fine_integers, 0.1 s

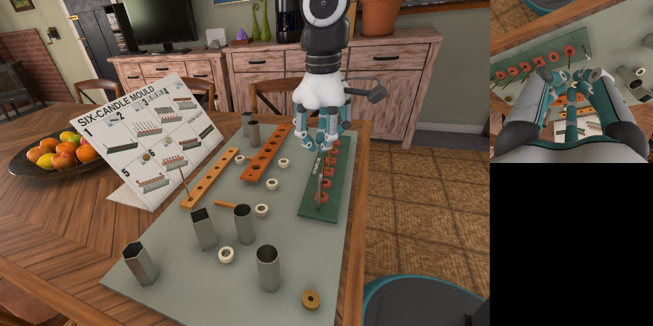R 426 83 185, 0 0 -100, 89 47 0, 18, tips 0 -17 146, 17 -5 146, 10 13 147, -10 14 146, -16 -6 147. Base. Camera 275 525 455, 52 -64 -56, -82 -56 -12
42584,8285,18534,16229,26871,15,1796,0,-1714,14638,1654,-547,14643,976,1344,14673,-966,1421,14638,-1648,-552,14679,0,0,0

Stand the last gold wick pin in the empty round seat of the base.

46608,10487,20121,16810,26508,-1,1835,0,-1791,14656,1663,-557,14641,961,1339,14675,-981,1426,14637,-1711,-530,14716,-16,-17,0
